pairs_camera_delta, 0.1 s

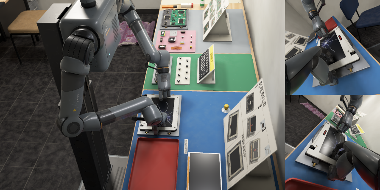R 77 167 1650, 9 76 65, 32 -64 70, 15, tips 17 24 107, 26 68 108, 6 44 75, -13 40 67. L 109 14 1832, 8 77 63, -6 -63 78, 15, tips 17 -25 108, 26 -69 108, 6 -44 75, -13 -40 66. Base. Camera 1999, -8 -77 -63

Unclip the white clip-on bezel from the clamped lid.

R: position x=-1 y=+3 z=+0 rotation rx=-0.4 ry=-0.1 rz=+0.1 grip=-4 thumb thumb_x=+0 thumb_y=+2 thumb_z=+0 index index_x=+0 index_y=-4 index_z=+1 middle middle_x=+0 middle_y=+0 middle_z=+0 ring ring_x=+0 ring_y=+0 ring_z=+0 | L: position x=+1 y=+1 z=+4 rotation rx=+0.5 ry=+0.0 rz=+0.0 grip=-3 thumb thumb_x=+0 thumb_y=-2 thumb_z=+0 index index_x=+0 index_y=+4 index_z=+1 middle middle_x=+0 middle_y=+0 middle_z=+0 ring ring_x=+0 ring_y=-1 ring_z=+0
